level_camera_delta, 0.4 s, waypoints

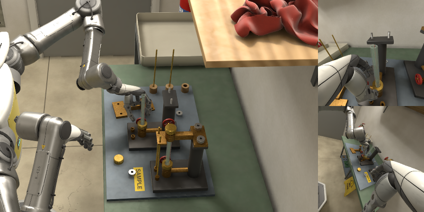R -219 1174 1027, 0 100 0, 70 0 71, 104, tips 9 -10 133, 25 112 135, 7 113 135, -11 113 131. L -4 1346 1385, 27 90 -35, -79 0 -61, 46, tips 14 -20 134, 25 -82 135, 7 -82 135, -11 -43 71. Base. Camera 1472, 3 68 73, 100 -5 0

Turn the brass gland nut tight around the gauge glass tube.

R500500500t500500500i500500500 L508532487501500500500t500500500i500500500r500500500 B500500500
